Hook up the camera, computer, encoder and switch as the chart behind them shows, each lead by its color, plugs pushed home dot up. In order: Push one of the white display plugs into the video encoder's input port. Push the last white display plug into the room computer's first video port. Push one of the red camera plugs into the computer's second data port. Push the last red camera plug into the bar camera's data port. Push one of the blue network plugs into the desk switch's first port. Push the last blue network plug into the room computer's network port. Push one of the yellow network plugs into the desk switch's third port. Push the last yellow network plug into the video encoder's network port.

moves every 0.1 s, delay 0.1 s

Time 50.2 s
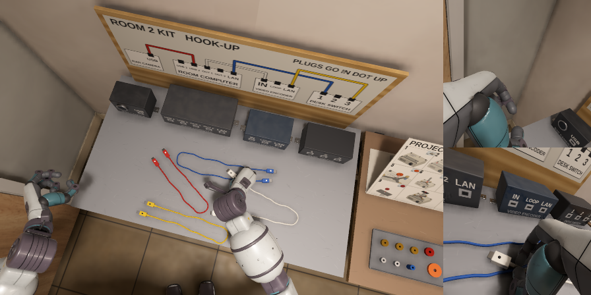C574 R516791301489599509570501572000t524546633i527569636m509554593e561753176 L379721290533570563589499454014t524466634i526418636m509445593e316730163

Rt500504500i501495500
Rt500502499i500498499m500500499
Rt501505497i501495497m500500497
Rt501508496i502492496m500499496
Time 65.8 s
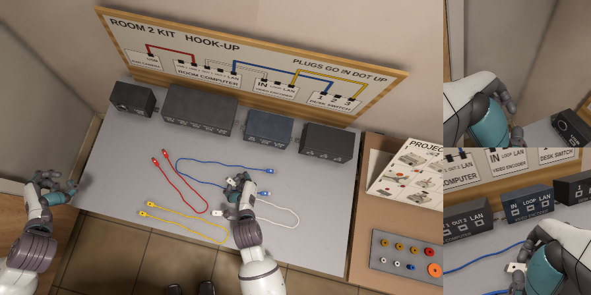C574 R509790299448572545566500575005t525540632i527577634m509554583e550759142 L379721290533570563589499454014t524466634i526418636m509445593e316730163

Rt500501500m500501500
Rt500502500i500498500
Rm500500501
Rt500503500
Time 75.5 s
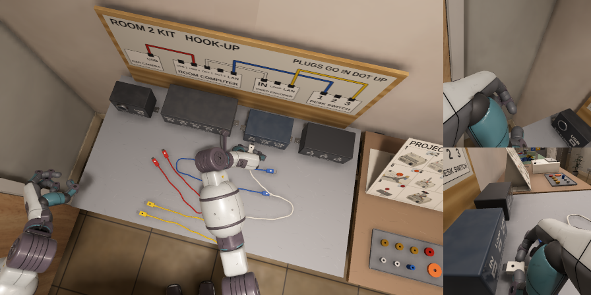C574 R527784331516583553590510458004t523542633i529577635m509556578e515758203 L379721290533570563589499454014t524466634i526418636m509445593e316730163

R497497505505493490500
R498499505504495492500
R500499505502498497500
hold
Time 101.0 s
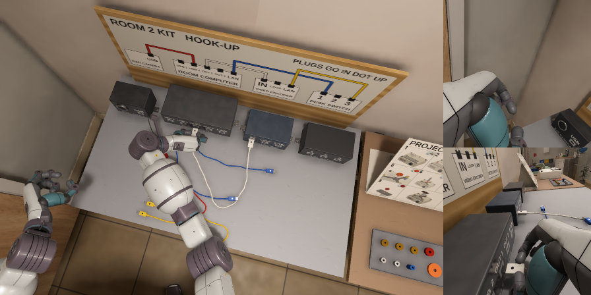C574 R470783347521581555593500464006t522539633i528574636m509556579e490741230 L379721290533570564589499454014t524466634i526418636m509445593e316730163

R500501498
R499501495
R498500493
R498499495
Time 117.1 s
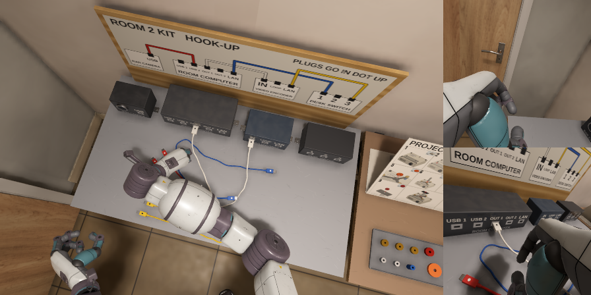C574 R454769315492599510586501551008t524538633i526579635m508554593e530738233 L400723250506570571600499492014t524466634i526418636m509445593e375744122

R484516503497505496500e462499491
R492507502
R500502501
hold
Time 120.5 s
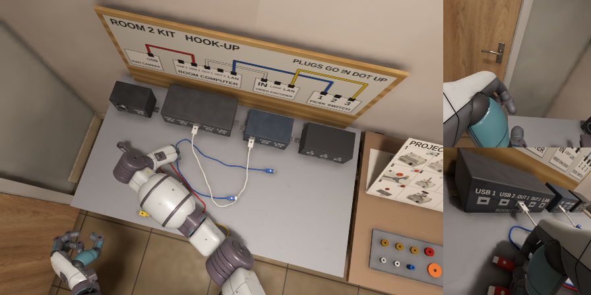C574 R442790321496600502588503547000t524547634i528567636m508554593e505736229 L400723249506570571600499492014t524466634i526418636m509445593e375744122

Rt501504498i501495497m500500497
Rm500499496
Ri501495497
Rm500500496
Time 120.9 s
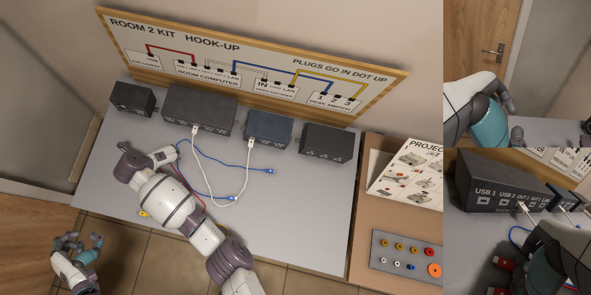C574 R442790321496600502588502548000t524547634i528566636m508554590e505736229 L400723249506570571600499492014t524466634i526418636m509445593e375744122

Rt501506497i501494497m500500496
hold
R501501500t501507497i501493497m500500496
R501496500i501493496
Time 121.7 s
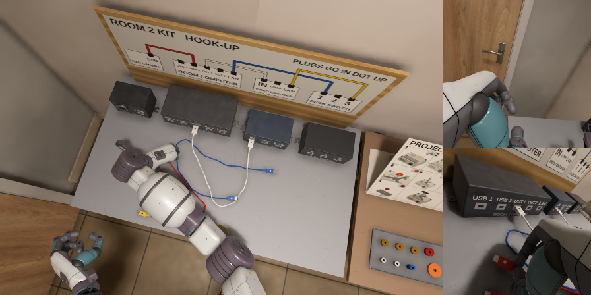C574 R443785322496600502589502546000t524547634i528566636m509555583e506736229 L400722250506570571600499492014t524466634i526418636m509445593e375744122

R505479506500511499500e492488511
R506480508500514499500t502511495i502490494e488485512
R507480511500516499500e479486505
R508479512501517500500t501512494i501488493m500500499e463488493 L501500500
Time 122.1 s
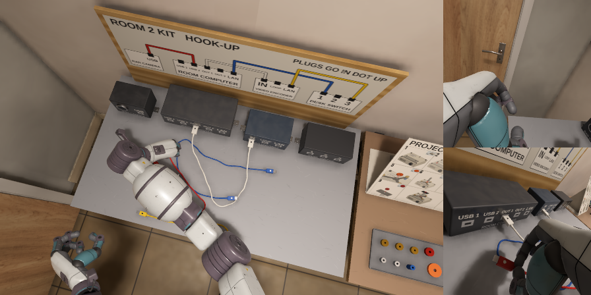C574 R445776324498600502595502531000t525547634i529566636m509555583e503732233 L400723249506570571600499492014t524466634i526418636m509445593e375744122

R509482510500517499500e456487488
R510484510500516498500t501513493i500487492m500500498e460482493
R510488511501515498500e468479500
R509490511501513499500t501514492i501486491m500500498e478480504
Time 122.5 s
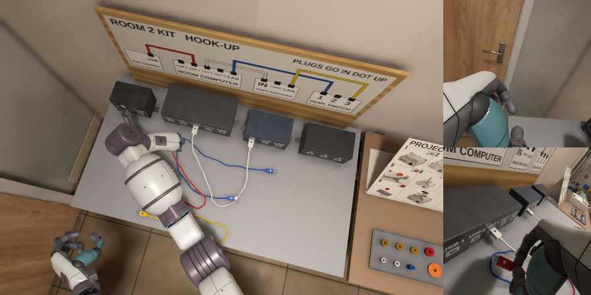C574 R449769329498600502600502507000t525547634i529566636m509555581e487726230 L400723249506570571600499492014t524466634i526418636m509445593e375744122

R507493508500510499500e485483505
R505497504
hold
R500499500501500499500
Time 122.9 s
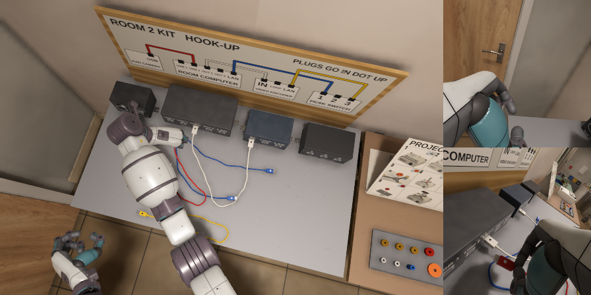C574 R451767332499600502600501496000t524548634i528566636m509555580e481719232 L400723249506570571600499492014t524466634i526418636m509445593e375744122

Rt502515492m500501499
hold
hold
R501500500 B501501500
R502500499
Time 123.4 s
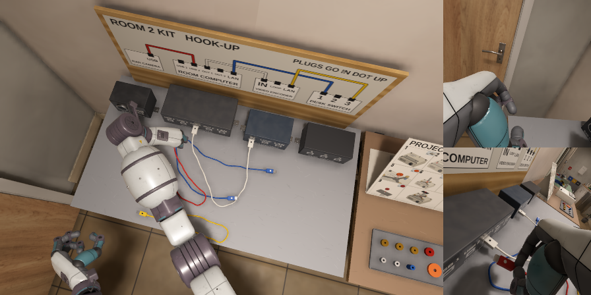C574 R451766332500600503600500496000t524548634i528566636m509556579e480719232 L400723249506570571600499492014t524466634i526418636m509445593e375744122

R502500499 L499500500 B503502499
R503501498e497503495 B504502499
R504500498e496504494 B504503500
R504501497e497505493 B505504500
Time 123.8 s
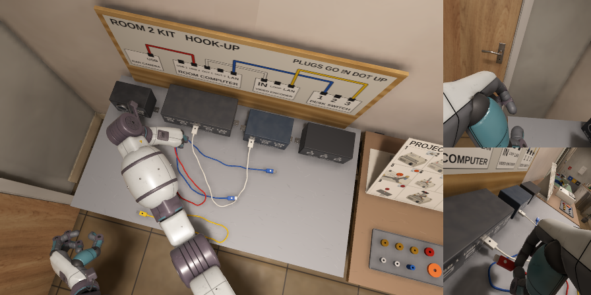C574 R452766332500600503600500495000t524548634i528566636m509556579e480720231 L399722250506570571600499492014t524466634i526418636m509445593e374744123

R505501496e499506494 B506505499
R505499496e499506493 B507505499
R506500495e499507492 B507505499
R508500495e499508491 B508506499
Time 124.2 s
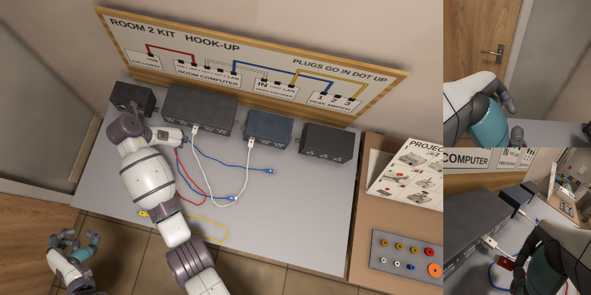C574 R451766332500600503600501495000t524548634i528566636m509556579e476723230 L396722251506570571600499492014t524466634i526418636m509445593e371744125

R509501494e500508491 B509506499
R509500494e500508491 B509507499
R509500494e500508491 B510507499
R510501493e500508491 B511508499
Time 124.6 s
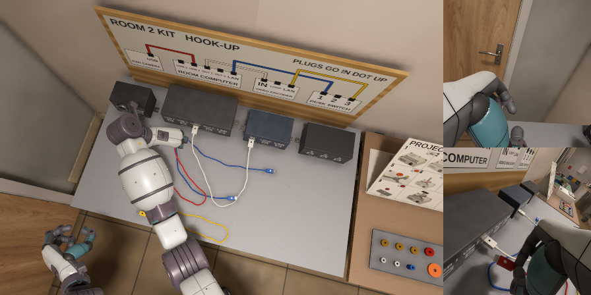C574 R451766332499600503600501495000t524548634i528566636m509556579e471727227 L392722254506570571600499492014t524466634i526418636m509445593e366744128

R510500493e500508491 B511508499
R510499494e501508491 B512509499
R511501492e501509490 B512509498
R511500492500499499500e501509490 B513509498
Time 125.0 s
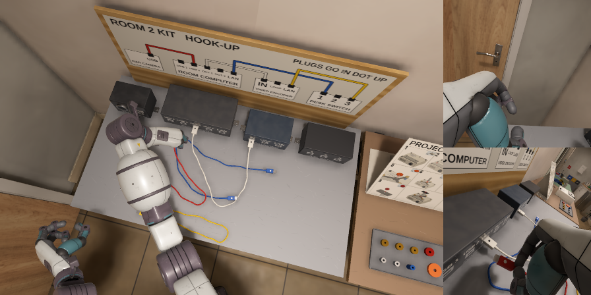C574 R451766332500600503600501495000t524548634i528566636m509556579e467731226 L387723257507570571600499491014t524466634i526418636m509445593e361744131

R512500493e502509490 B513510498
R513501492e503509490 B513510499
R513501492e503509491 B513510499
R513499491e503509491 B514510499
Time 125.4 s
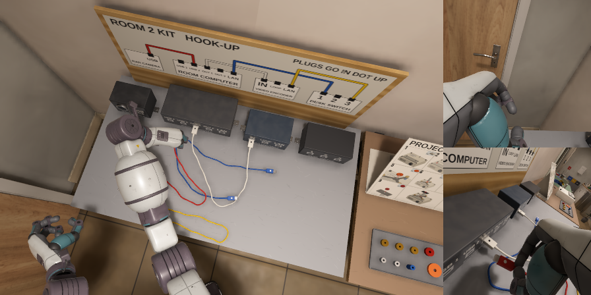C574 R451767332500600503600500495000t524548634i528566636m509556579e463734225 L382723260507570571600499491014t524466634i526418636m509445593e356744133

R513500492e503509491 B514510498
R513501492e503508490 B514510498
R513500492499499500500e503508491 B514511498
R513499491e504508491 B515511498
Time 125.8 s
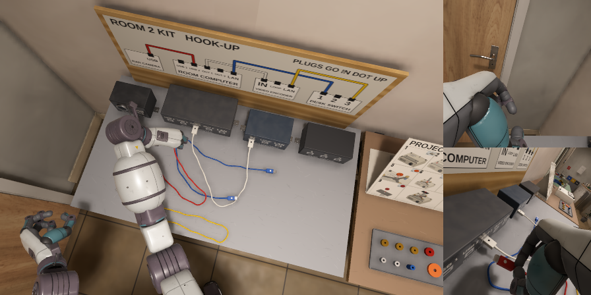C574 R451767332500600503600500495000t524548634i528566636m509556579e457739224 L376722265507570571600499490014t524466634i526418636m509445593e348744138

R513501490e504508491 B515510498
R513500492 B514510499
R513500493 B514510499
R513501491 B514510498
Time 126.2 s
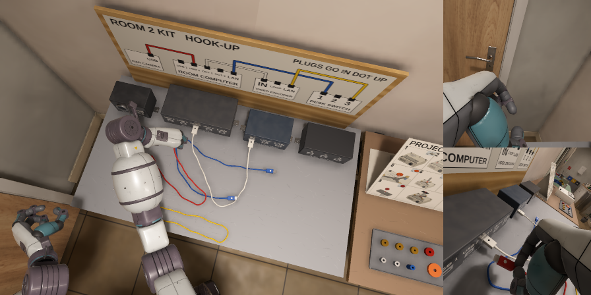C574 R451766332500600503600500495000t524548634i528566636m509556579e454741224 L370722268508570571599499490014t524466634i526418636m509445593e343744142

R512499491 B513510498
R512499492 B513510499
R512500492 B513510499
R512500493500499500500e502506492 B513509498
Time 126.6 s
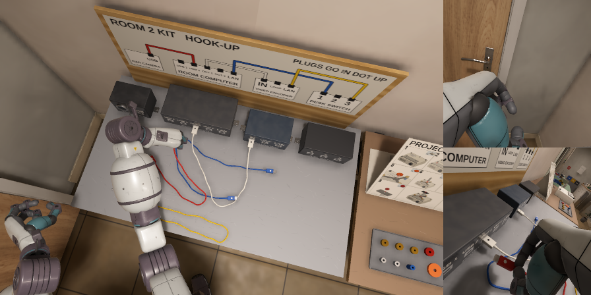C574 R451766331500600503600500495000t524548634i528566636m509556579e449745224 L364722272508570571599499490014t524466634i526418636m509445593e335744146

R512500493 B512509498
R511501493 B512509499
R510499494 B511508499
R509499494 B510508499
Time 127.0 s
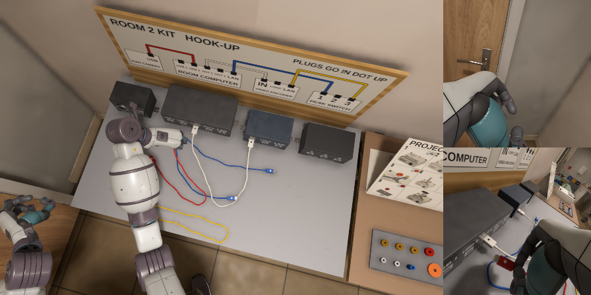C574 R451767331499600503600501495000t524548634i528566636m509556579e446747223 L359723275508570571599499489014t524466634i526418636m509445593e331744149

R510501494 B510507499
R509501494 B510507499
R508500495 B509506499
R507500496 B508506499
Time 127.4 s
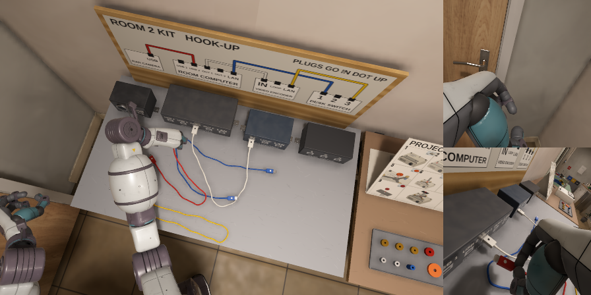C574 R451766332500600503600501495000t524548634i528566636m509556579e443749224 L355722278508570571599499489014t524466634i526418636m509445593e325744152

R507500495 B507505499
R506499496 B506505499
R506500496 B506504499
R505500497 B505504500
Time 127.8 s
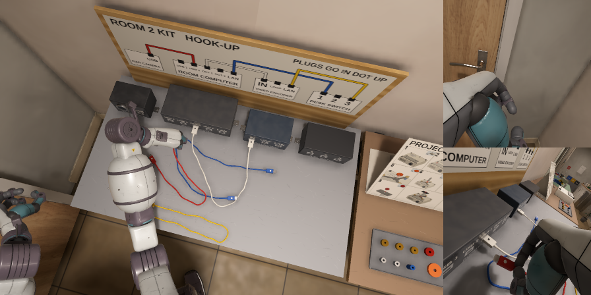C574 R451766332500600503600500495000t524548634i528566636m509556579e442750224 L352723280509570571599499489014t524466634i526418636m509445593e323744154

R504500498 B504503500
B503502500
R502499498500499500500 B502502499
hold
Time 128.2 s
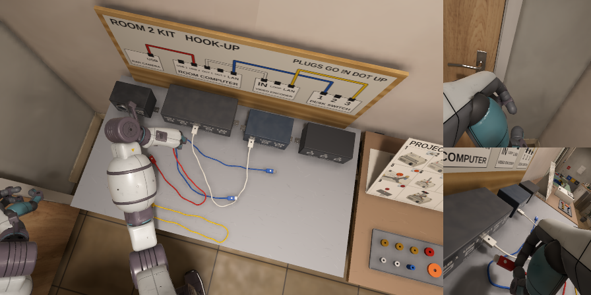C574 R450766332500600503600500495000t524548634i528566636m509556579e441751224 L350723281509570571599499488014t524466634i526418636m509445593e321744155

R501500499
hold
hold
R501507503500503500500
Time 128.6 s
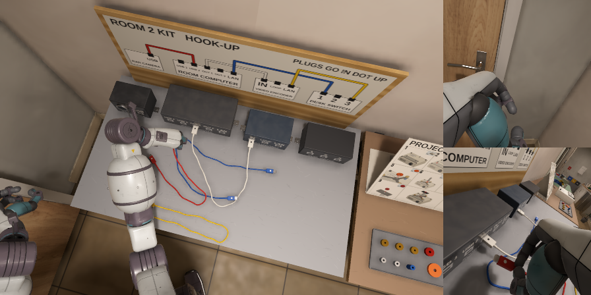C574 R451766331500600503600500495000t524548634i528566636m509556579e441751224 L350722281509570571599499488014t524466634i526418636m509445593e320744155

R501514505500507500500
R502521508500511501500
R502525510500513501500
R503527511500513501500e499493515
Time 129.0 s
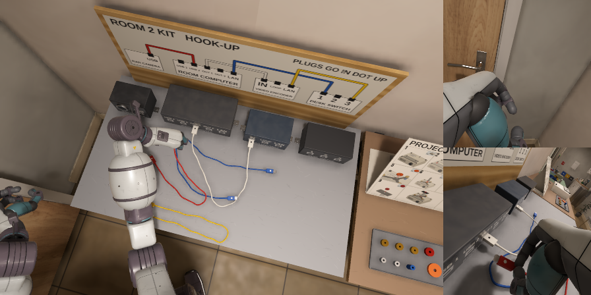C574 R451773334499600503599501484000t524548634i528566636m509556579e439749227 L350722281509570571599499488014t524466634i526418636m509445593e320744155

R503525512500512501500e502493516
R504518511500509501500e504494515
R502510509501506500500e503495511
R501505505
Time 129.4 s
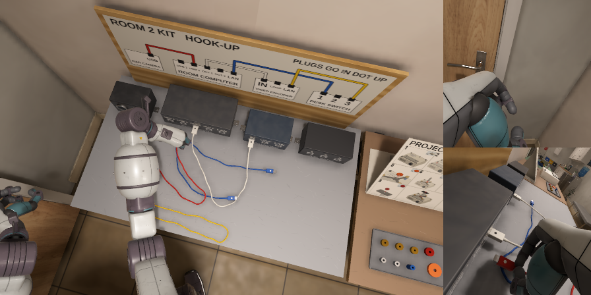C574 R452782338499600502595502469000t524548634i528566636m509556579e439747232 L350722281509570571599499488014t524466634i526418636m509445593e320744155

hold
R500499500500500501500
hold
R501500501500499501500
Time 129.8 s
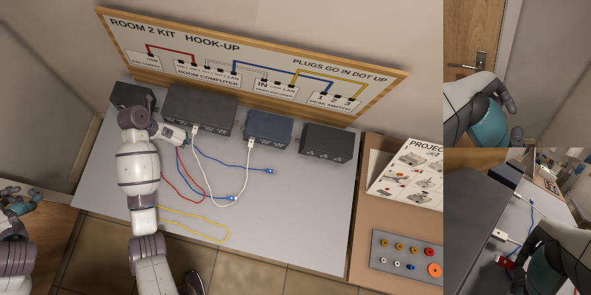C574 R452783339499600503594502467000t524548634i528566636m509556579e440746234 L350723281509570571599499488014t524466634i526418636m509445593e320744155

R503500507499497504500e507501505
R505500512499496507500e513500511
R504499512499497506500e512499511
R502499508e506498507
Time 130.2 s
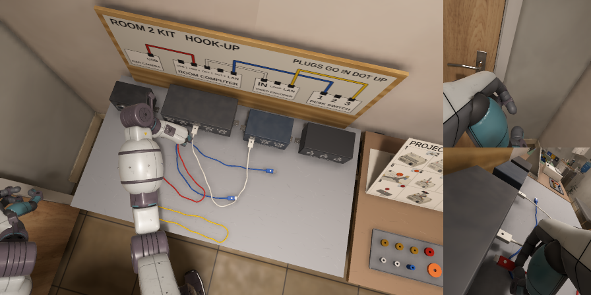C574 R453783342492600502595508471000t524548634i528566636m509556579e444746237 L350722281509570571599499488014t524466634i526418636m509445593e320744155

Re502499503
hold
hold
hold
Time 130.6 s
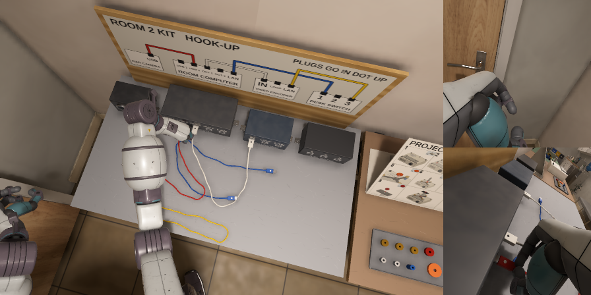C574 R453783344491600501595509471000t524548634i528566636m509556579e444746238 L350722281509570571599499488014t524466634i526418636m509445593e320744155

R501500500497502502500e489493504
R501499500494503503500e479485509
R500498500492504503500e476480512
R500499499492503503500e479481512
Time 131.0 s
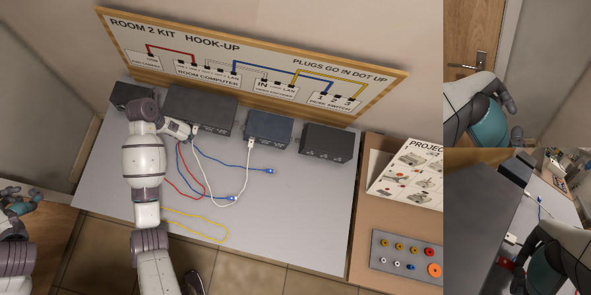C574 R454783343488599497594510469000t524548634i528566636m509556579e440743240 L350722281509570571599499488014t524466634i526418636m509445593e320744155

R500500500495502502500
R500500501
R501500501
hold
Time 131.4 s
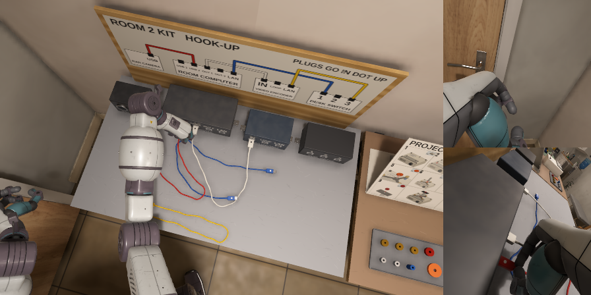C574 R453782343485598490593510465000t524548634i528566636m509556579e435737243 L350723281509570571599499488014t524466634i526418636m509445593e320744155

hold
hold
R499500500504499498500e504507493
R498500499507497496500e510514486
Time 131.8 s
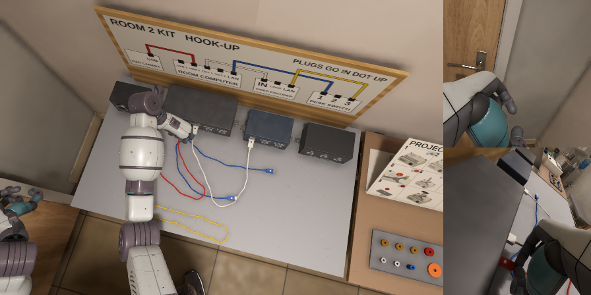C574 R453782343485598490593510465000t524548634i528566636m509556579e435737243 L350723281509570571599499488014t524466634i526418636m509445593e320744155

R497500498509496495500e514519482
R497499499509497496500e516517485
R499501500505498498500e515512492
R500501502502499499500
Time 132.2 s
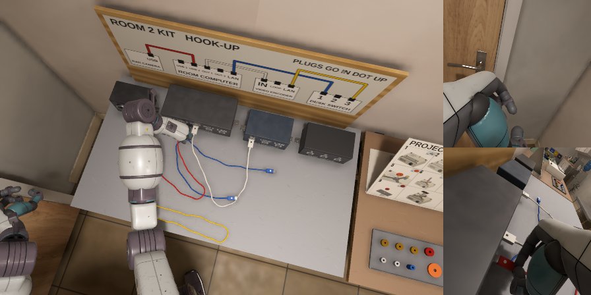C574 R453782343492600503595508470000t524548634i528566636m509556579e441745237 L350723281509570571599499488014t524466634i526418636m509445593e320744155

R500501502e506501502
hold
hold
hold
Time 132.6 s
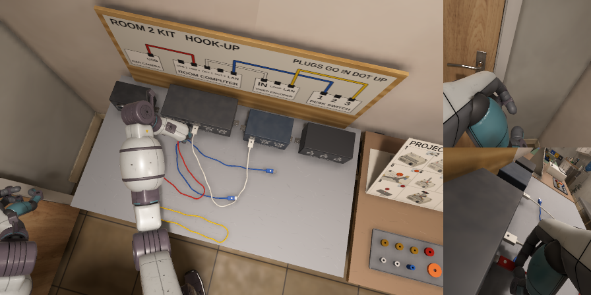C574 R453782344493600503595508471000t524548634i528566636m509556579e443745237 L350722281509570571599499488014t524466634i526418636m509445593e320744155

hold
R500500500
R501500501
R502501501501500501500e507503500
R503501502501499501500e511504501
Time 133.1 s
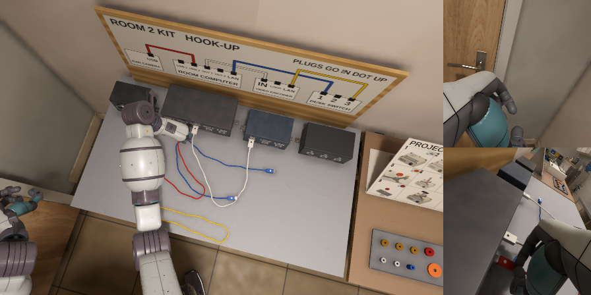C574 R453783344493600503595508471000t524548634i528566636m509556579e443745237 L350723281509570571599499488014t524466634i526418636m509445593e320744155

R503501503e512503503
R501500505e509501505
R501500505e506499506
R501499505e503498505
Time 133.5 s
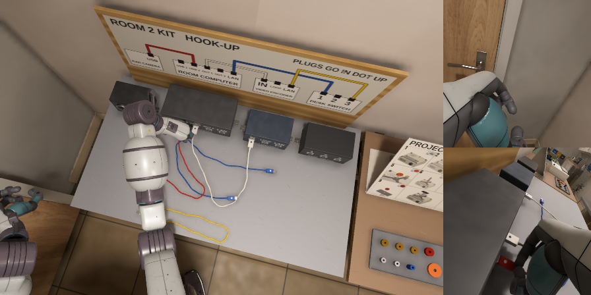C574 R454783345492600504596509472000t524548634i528566636m509556579e447747238 L350722281509570571599499488014t524466634i526418636m509445593e320744155

R501498505
hold
hold
hold
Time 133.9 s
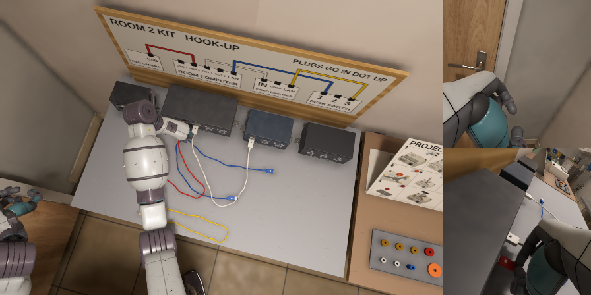C574 R454783345492600504596509472000t523548634i527566636m509556579e448747239 L350722281509570571599499488014t524466634i526418636m509445593e320744155

R501499502
R500499499
R500500496e494501495
R499500494e493502493
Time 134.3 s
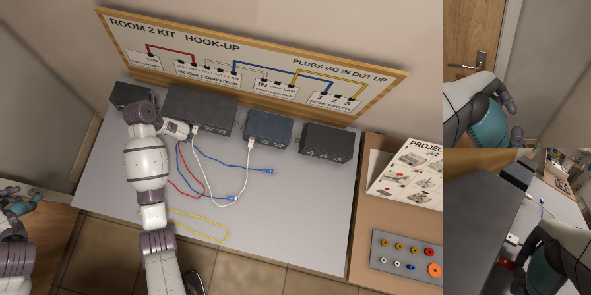C574 R454783345492600504596509472000t524548634i528566636m509556579e447747238 L350722281509570571599499488014t524466634i526418636m509445593e320744155

R498500495
hold
hold
hold
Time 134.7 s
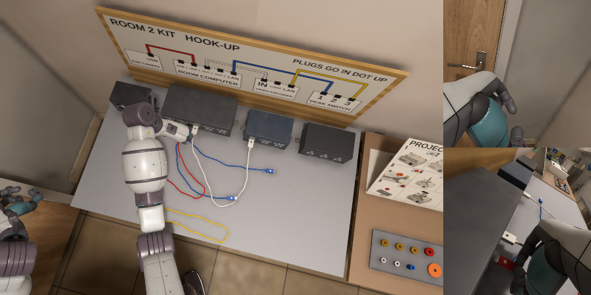C574 R453783343492600504596509472000t524548634i528566636m509556579e446747237 L350722281509570571599499488014t524466634i526418636m509445593e320744155

R501500502500500501500
R501499503501500503500
R501498503
R501499502
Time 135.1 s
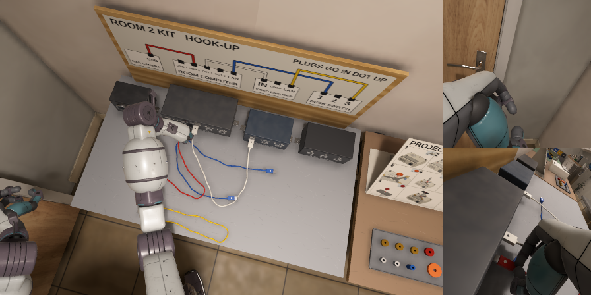C574 R453783344490599505595511472000t524548634i528566636m509556579e446747237 L350723281509570571599499488014t524466634i526418636m509445593e320744155

R501500503e505499504
R501500504e507499505
R501500505e505499506
R501500506e504499506
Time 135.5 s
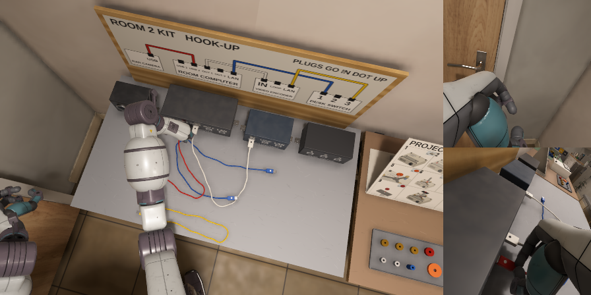C574 R454782345489599505595511472000t524548634i527566636m509556579e448747238 L350722281509570571599499488014t524466634i526418636m509445593e320744155

Re502498505
hold
hold
hold
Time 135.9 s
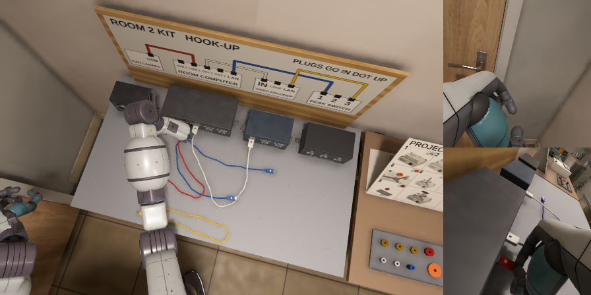C574 R453782345489599505595512472000t523548634i527566636m509556579e448747239 L350722281509570571599499488014t524466634i526418636m509445593e320744155

hold
R502499502
R501499499
R500500496e494501495
